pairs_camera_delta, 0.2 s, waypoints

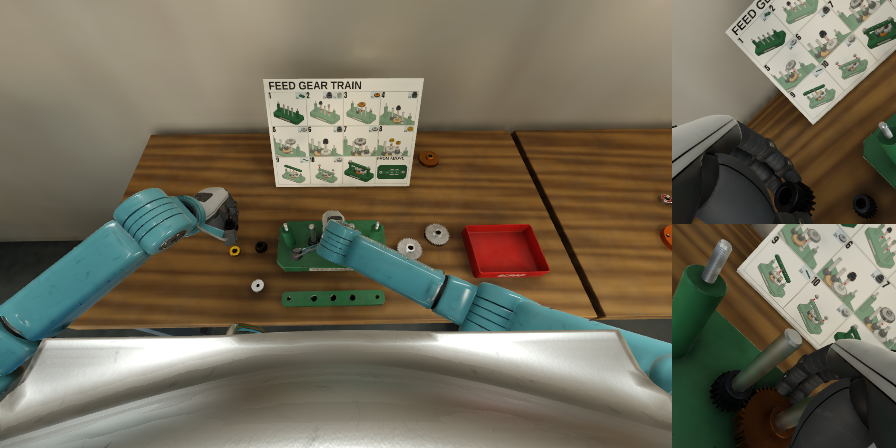R -11 42 726, 0 51 86, -2 -86 51, 58, tips 15 10 124, 24 82 125, 6 83 125. L -231 3 591, 0 50 87, 2 87 -50, 21, tips 15 -27 124, 24 -64 125, 6 -63 125. Base. Camera 696, 0 -50 -87

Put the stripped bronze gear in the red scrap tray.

R: position x=+0 y=-5 z=-9 rotation rx=+0.2 ry=+0.0 rz=+0.1 grip=-14 thumb thumb_x=+1 thumb_y=+22 thumb_z=-3 index index_x=-1 index_y=-10 index_z=-1 middle middle_x=+0 middle_y=-10 middle_z=-2 | L: position x=+1 y=+1 z=+0 rotation rx=+0.2 ry=-0.1 rz=+0.0 grip=-14 thumb thumb_x=+2 thumb_y=-17 thumb_z=-4 index index_x=-2 index_y=+11 index_z=-3 middle middle_x=+0 middle_y=+6 middle_z=-2 | base forward=+0 left=+1 turn_left=+0.0
